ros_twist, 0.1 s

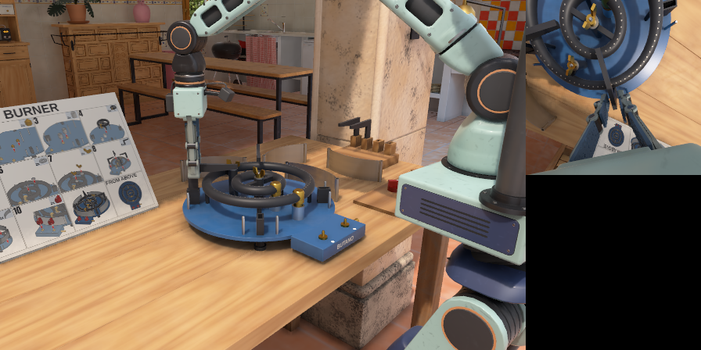R 520 326 125, 0 0 -100, -80 60 0, 21. Base. Camera -341 820 462, 73 -59 -34, -63 -78 0

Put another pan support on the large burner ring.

twist: {linear: {x: 0.000, y: 0.000, z: 0.000}, angular: {x: 0.00, y: 0.00, z: 0.00}}
gripper: {position: 0.022}
cmd_vel: {linear: {x: 0.000, y: 0.000}, angular: {z: 0.00}}
